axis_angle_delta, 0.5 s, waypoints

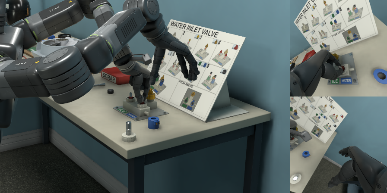R 532 -205 201, 0 0 -100, 92 38 0, 96, tips 15 -12 123, 21 106 124, 4 106 125, -13 107 122, -28 104 102. L 492 52 58, 2 3 -100, -71 -71 -4, 0, tips 16 -37 124, 16 -57 125, 6 -45 63, -10 -43 56, -22 -42 51. Camera 261 -1452 564, 15 94 -31, 99 -16 1

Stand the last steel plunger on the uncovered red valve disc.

right position: 0.0 0.0 0.0; rotation: -0.98 0.16 -0.12 0.1
left position: 0.0 0.0 0.0; gripper: 0.8; thumb: 0.0 0.8 0.0; index: -0.1 -0.8 0.0; middle: 0.0 0.0 0.2; ring: 0.0 0.1 0.0; little: 0.0 0.1 0.1
